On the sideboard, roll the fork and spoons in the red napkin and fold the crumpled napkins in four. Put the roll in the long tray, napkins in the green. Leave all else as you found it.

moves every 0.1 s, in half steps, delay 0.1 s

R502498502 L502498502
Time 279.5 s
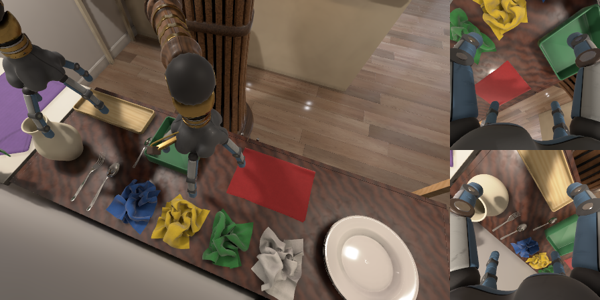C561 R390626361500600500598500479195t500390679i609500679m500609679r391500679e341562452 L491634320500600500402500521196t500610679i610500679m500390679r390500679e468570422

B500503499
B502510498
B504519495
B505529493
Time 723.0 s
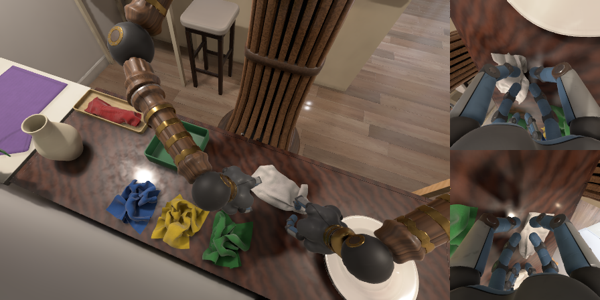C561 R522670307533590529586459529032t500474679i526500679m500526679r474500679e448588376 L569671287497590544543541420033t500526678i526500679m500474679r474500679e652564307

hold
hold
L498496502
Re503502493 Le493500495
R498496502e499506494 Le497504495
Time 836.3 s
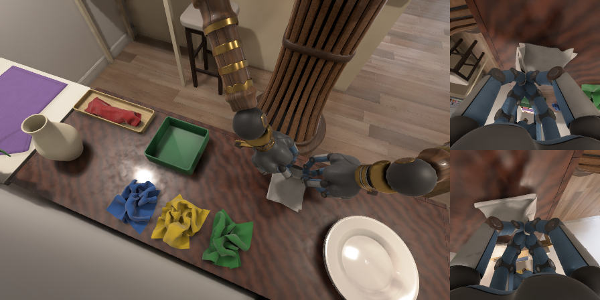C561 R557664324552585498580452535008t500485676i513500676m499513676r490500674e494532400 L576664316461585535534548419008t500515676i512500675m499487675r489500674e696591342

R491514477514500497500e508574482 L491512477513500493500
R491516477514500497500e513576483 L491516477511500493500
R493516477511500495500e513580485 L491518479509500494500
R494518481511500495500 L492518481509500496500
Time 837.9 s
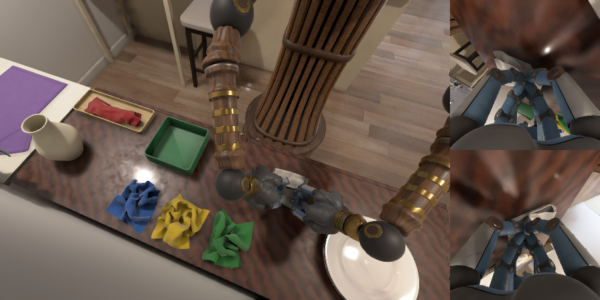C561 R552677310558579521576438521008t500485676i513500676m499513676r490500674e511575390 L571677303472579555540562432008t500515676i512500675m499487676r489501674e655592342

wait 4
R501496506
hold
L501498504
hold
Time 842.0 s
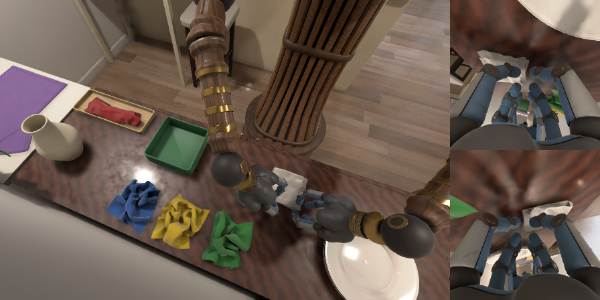C561 R544670301550586502581452534032t500474679i526500679m500526679r475500679e500562394 L570670290464586536535548420032t500526679i526500679m500475679r474500679e668587339

R510498508499500506500 L526486506490500500500
R512498510498500511500t500498500i502500500m500502500r497500500 L535480509487500499500
R517498511499498515500m500502500 L547476510485500497500e563482498
R521500512500498516500t500497500i503500500m500503500r497500500e522484487 L552472513481502498500e572478500
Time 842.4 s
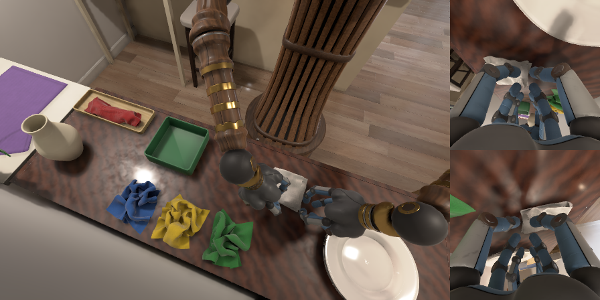C561 R546670302544590501584458534035t500473679i527500679m500527679r472500679e500558394 L577667291465589528536541416032t500526679i526500679m500475679r474500679e678586338

R525500513498498521500t500497500m500503500e522484487 L556470512481502498500e575480506
R528500516497496525500t500497500i503500500m500503500r497500500e526480486 L554472513481500498500e569480507
R533500517498496527500t500497500i504500500m500504500r496500500e533478482 L554472513481500498500e566480510
R535502519498498529500e542480478 L552472513483502498500e558482512
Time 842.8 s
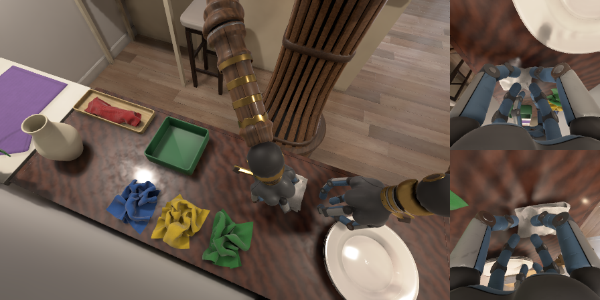C561 R550671304531595501588470536041t500469679i530500679m500530679r470500679e504551392 L587662293467593516536528411032t500526679i526500679m500475679r474500679e697580340

R535502517498498529500t500496500i504500500m500504500r496500500e548482477 L548476512485502497500e550480511
R533502517498496529500e550488477 L537482510487500499500e539484510
R528506516497496525500t500496500i504500500m500504500r496500500e543498480 L524486507491500498500
R524514515499498521500e535514484 L513492505496500499500
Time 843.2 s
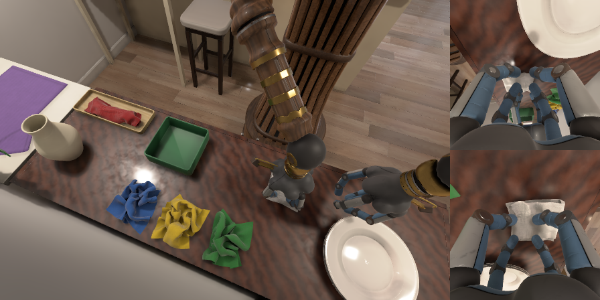C561 R558672308507600500592493539050t500465679i534500679m500534679r465500679e512545387 L599657295468595503536515408032t500526679i526500679m500475679r474500679e711576343

R517520511e520536487 L503496505
R512524506e503550495 L500498502
R505520505500500500500e500542498
R503512503
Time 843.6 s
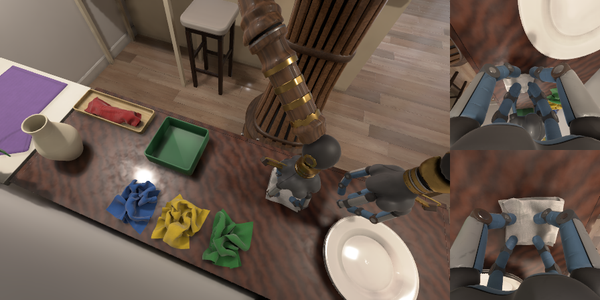C561 R562677310500600500592500539054t500463679i537500679m500537679r463500679e516549386 L600657295468595502536514408032t500526679i526500679m500475679r474500679e713575343

R500508502
R501512504
R499508504
R498506502
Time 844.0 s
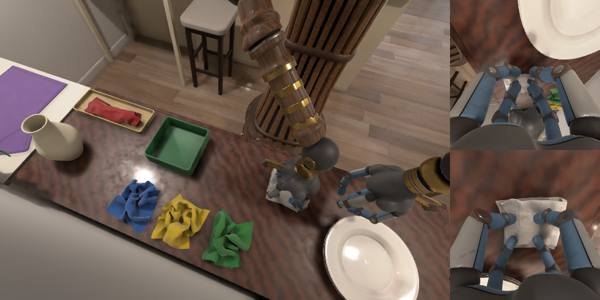C561 R562680310500600500592500539054t500463679i537500679m500537679r463500679e516552385 L600656295468595503536514408032t500526679i526500679m500475679r474500679e713574343

R498504502
hold
hold
R499500506
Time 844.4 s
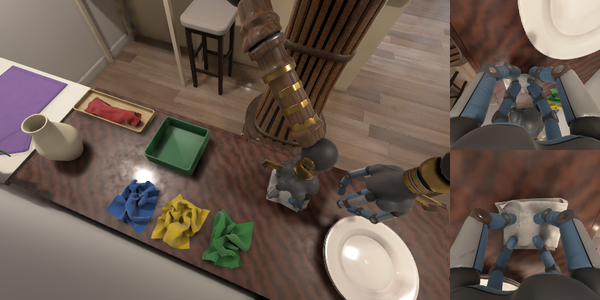C561 R562680310500600500592500539054t500463678i537500679m500537679r463500679e516553385 L600656295468595503536514408032t500526679i526500679m500475679r474500679e713574343

R503500512
R504500518
R508500525i500501500
R510500528e490510502
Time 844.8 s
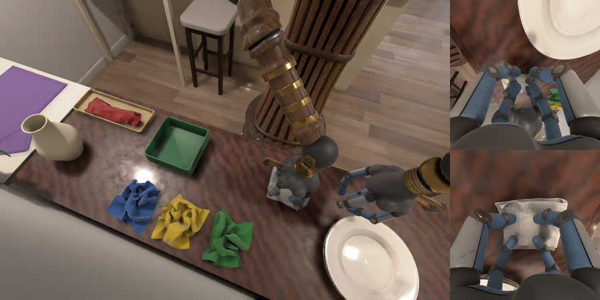C561 R562680311500600500592500539054t500463679i537500679m500537678r463500679e516552386 L600656295468595503536514408032t500526679i526500679m500475679r474500679e713574343

R511500532t500500501e481518506
R512500534i500500501e483512508
R512500534e491506504
R512500534
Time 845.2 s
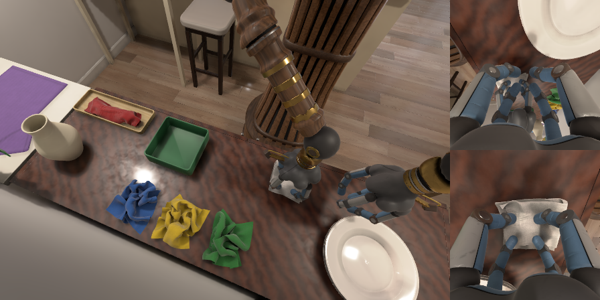C561 R565680317500600499592500539054t500463679i537500679m500537678r463500679e512551387 L600656295468595503536514408032t500526679i526500679m500475679r474500679e713575343

R512500534
R514500534i501500500
R514500534
R512500534
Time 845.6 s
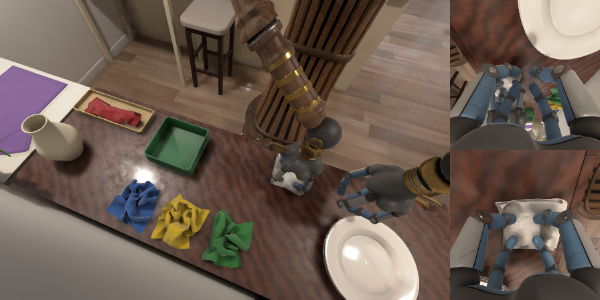C561 R568680325500600499592500539054t500463679i536500679m500537678r463500679e510549388 L600656295468595503536514408032t500526679i526500679m500475679r474500679e713575343

R512500534i501500500
R512500534t500501500
R512500534i501500500
R509500531
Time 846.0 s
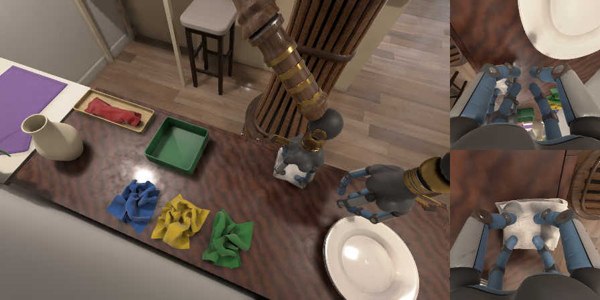C561 R571680332500600499592500539053t500464679i537500679m500537678r463500679e510546389 L600656295468595503536514408032t500526679i526500679m500475679r474500679e713575343

R508500525t500500499
R506500519
R505500511
R501500506t500499500
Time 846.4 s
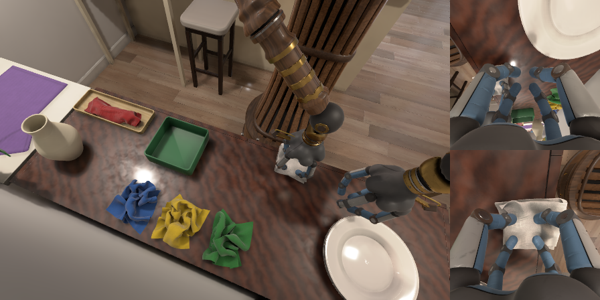C561 R572680336500600500592500539053t500464678i537500679m500537678r463500679e509545389 L600656295468595503536514408032t500526679i526500679m500475679r474500679e713575343

hold
R499500504
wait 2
Rt500500501
hold
R498498502i501501500
R498494502
R500488502t500499500
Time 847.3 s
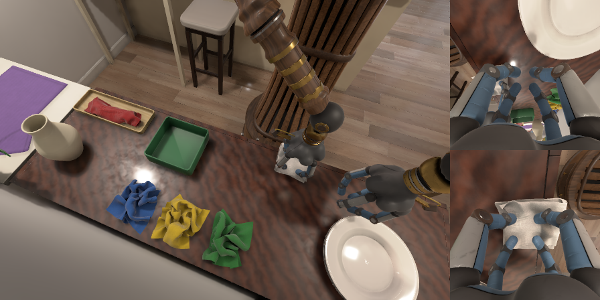C561 R572680337500600500592500539054t500463679i537500679m500537678r463500679e509545389 L600656295468595503536514408032t500526679i526500679m500475679r474500679e713575343

R500480502i499500500
R499472504
R499464506
R500454510t500501500
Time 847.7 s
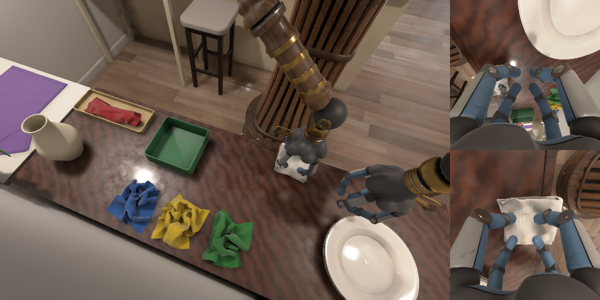C561 R573675337500600500592500539054t500463679i537501679m500537678r463500679e508542390 L600656295468595503536514408032t500526679i526500679m500475679r474500679e713575343

R503446514
R504444518
R504446518
R503452514
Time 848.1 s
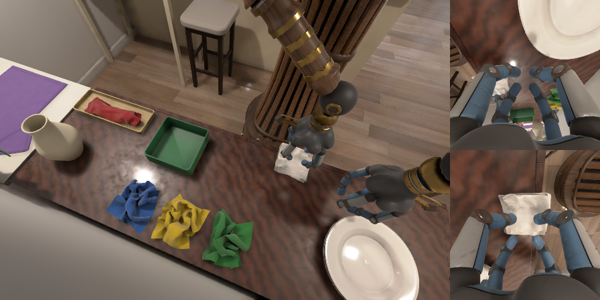C561 R573664340500600500592500539053t500464679i536500679m500537678r463500679e507533392 L600656295468595503536514408032t500526679i526500679m500475679r474500679e713575343

R503460512
R500474510
R499484506
hold
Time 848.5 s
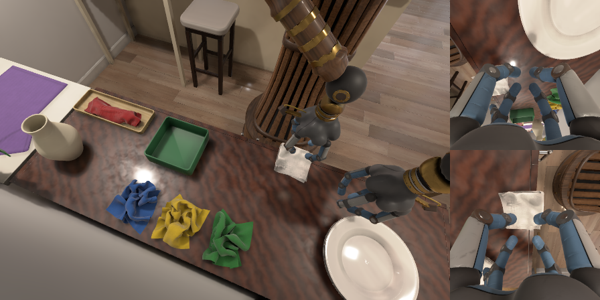C561 R574657341500600500592500539053t500464679i536500679m500537678r463500679e505527394 L600656295468595503536514408032t500526679i526500679m500475679r474500679e713575343

hold
hold
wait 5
R501502506500498498500
R507508511501496496500
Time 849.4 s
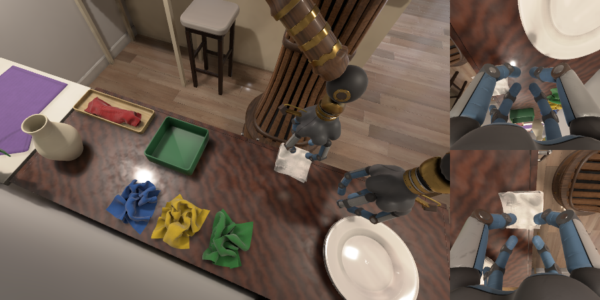C561 R574656342500600500592500539053t500464679i536500679m500537678r463500679e505527394 L600656295468595503536514408032t500526679i526500679m500475679r474500679e713575343

R512512516502494491500e496516499
R517518523503492485500e490518502
R523522528502490481500e484524503
R529524530501488479500e479532505
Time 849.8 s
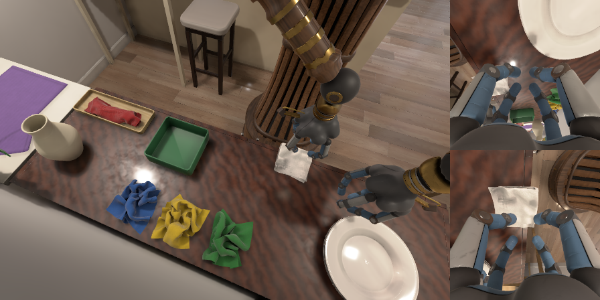C561 R578660345509600502589491544053t500464679i536500679m500537678r463500679e504528395 L600656295468595503536514408032t500526679i526500679m500475679r474500679e713575343

R536524535501488475500e475536508
R542526540500486471500e472540510
R544522541497486468500e468544513
R550518540496486464500e465546516
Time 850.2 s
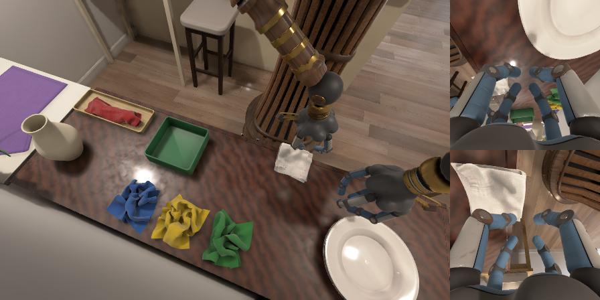C561 R587666353528596504581475553053t500464679i536500679m500537678r463500679e499534396 L600656295468595503536514408032t500526679i526500679m500475679r474500679e713575343

R552514540493488461500e460554521
R556510539489490459500e458556524
R555502535485492460500e461560525
R554494529481496459500e459564530
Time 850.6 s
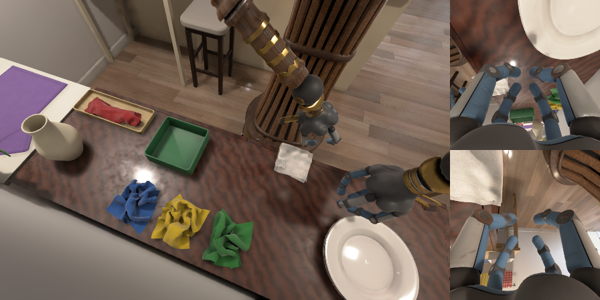C561 R600668361554584502565457562053t500464679i536500679m500537678r463500679e492543400 L600656295468595503536514408032t500526679i526500679m500475679r474500679e713575343

R550488522477500460500e455572537
R545482517473504461500e454572541
R537478510471508463500e460576542
R529472502470512468500
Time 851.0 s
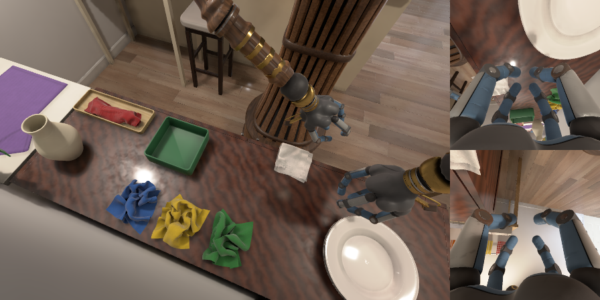C561 R612665364575565488552452571053t500464679i536500679m500537678r463500679e484555406 L600656295468595503536514408032t500526679i526500679m500475679r474500679e713575343

R520470498467518472500e462578549
R508472492466522477500e464574551
R497474488467526483500e467578554
R489474486469528489500e471576556
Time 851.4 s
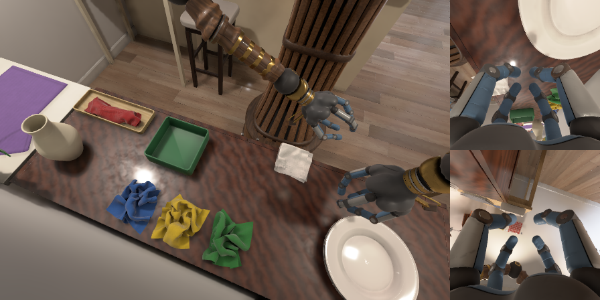C561 R616658361582544463554460574053t500464679i536500679m500537678r463500679e477567415 L600656295468595503536514408032t500526679i526500679m500475679r474500679e713575343

R479480486472530494500e475570555
R470484486475532499500e481568553
R463490490477532505500e487564550
R457494493479532509500e488558548
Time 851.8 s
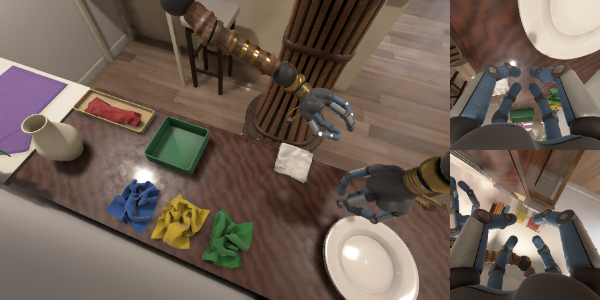C561 R610653357571531437570474567053t500464679i536500679m500537678r463500679e472581426 L600656295468595503536514408032t500526679i526500679m500475679r474500679e713575343

R456498497484532512500e492556547
R453502502489530513500e495548542
R454506506491528516500e497546540
R455510508496526517500e500544537
